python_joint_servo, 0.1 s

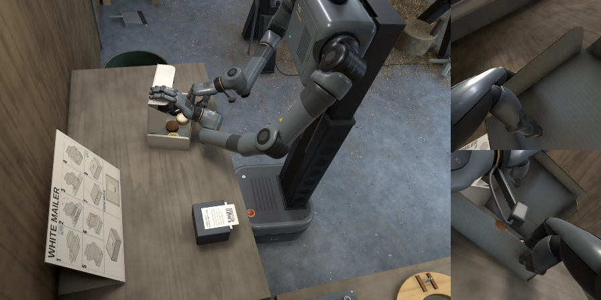R joints -3 34 -56 104 -45 -55 89, 457 -106 61, 35 -2 -94, 93 -6 35, 0, tips 16 37 122, 24 51 124, 6 50 123, -13 49 122. L joints 35 26 -78 65 -89 -73 143, 602 -1 195, 96 -17 -22, -21 4 -98, 81, tips 17 2 124, 28 -96 124, 6 -96 125, -17 -95 121. Torso joints 788. Base. Camera 560 927 1105, -16 -59 -79, -99 13 10
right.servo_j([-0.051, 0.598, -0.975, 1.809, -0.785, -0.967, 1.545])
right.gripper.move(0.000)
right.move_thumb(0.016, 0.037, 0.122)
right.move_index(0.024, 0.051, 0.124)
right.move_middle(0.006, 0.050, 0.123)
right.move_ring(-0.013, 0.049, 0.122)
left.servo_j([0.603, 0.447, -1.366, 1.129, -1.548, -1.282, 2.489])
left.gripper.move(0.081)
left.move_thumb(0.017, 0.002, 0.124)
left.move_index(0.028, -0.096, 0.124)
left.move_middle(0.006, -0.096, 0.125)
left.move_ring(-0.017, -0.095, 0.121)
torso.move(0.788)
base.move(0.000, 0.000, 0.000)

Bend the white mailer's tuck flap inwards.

right.servo_j([-0.049, 0.597, -0.975, 1.805, -0.787, -0.964, 1.546])
right.move_thumb(0.017, 0.046, 0.119)
right.move_index(0.023, 0.044, 0.121)
right.move_middle(0.006, 0.048, 0.122)
right.move_ring(-0.013, 0.048, 0.122)
left.servo_j([0.602, 0.470, -1.348, 1.185, -1.513, -1.246, 2.443])
left.gripper.move(0.074)
left.move_thumb(0.017, -0.005, 0.124)
left.move_index(0.028, -0.094, 0.125)
left.move_middle(0.006, -0.095, 0.125)
left.move_ring(-0.017, -0.094, 0.121)
